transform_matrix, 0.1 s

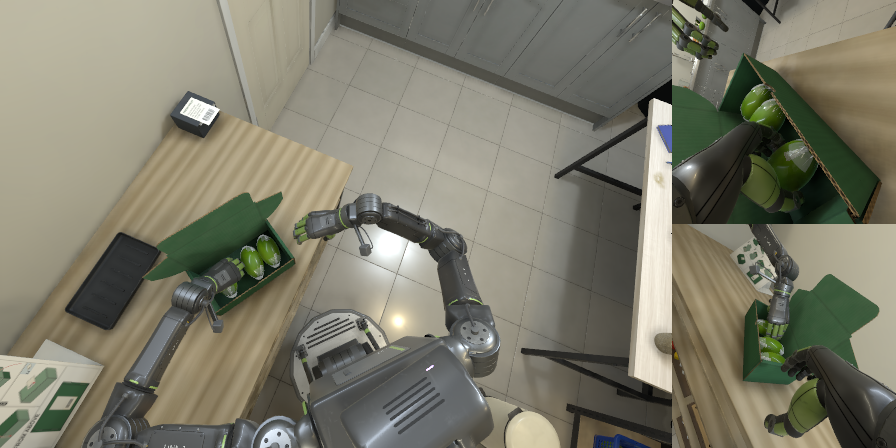R 448 -14 984, 6 20 -98, 25 95 21, 66, tips 15 6 124, 21 87 125, 4 88 126, -12 88 122, -28 90 109. L 458 276 885, 27 26 -93, -22 95 20, 67, tips 15 -5 125, 21 -87 125, 4 -88 125, -12 -88 121, -27 -89 109. Base. Camera 220 95 1885, 26 -20 -94, -40 -91 9
right matrix: -0.966 0.251 0.055 0.448 0.257 0.945 0.200 -0.014 -0.002 0.208 -0.978 0.984; gripper: 0.066; thumb: 0.015 0.006 0.124; index: 0.021 0.087 0.125; middle: 0.004 0.088 0.126; ring: -0.012 0.088 0.122; little: -0.028 0.090 0.109
left matrix: -0.937 -0.224 0.270 0.458 -0.154 0.954 0.258 0.276 -0.315 0.200 -0.928 0.885; gripper: 0.067; thumb: 0.015 -0.005 0.125; index: 0.021 -0.087 0.125; middle: 0.004 -0.088 0.125; ring: -0.012 -0.088 0.121; little: -0.027 -0.089 0.109
base: 0.000 0.000 0.000

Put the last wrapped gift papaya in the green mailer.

right matrix: -0.966 0.251 0.055 0.448 0.257 0.945 0.201 -0.014 -0.002 0.208 -0.978 0.984; thumb: 0.015 0.005 0.124; middle: 0.004 0.087 0.126; little: -0.028 0.089 0.109
left matrix: -0.937 -0.223 0.270 0.458 -0.153 0.954 0.258 0.275 -0.315 0.200 -0.928 0.888; thumb: 0.015 -0.006 0.125; index: 0.021 -0.087 0.126; middle: 0.004 -0.087 0.125; ring: -0.012 -0.087 0.121
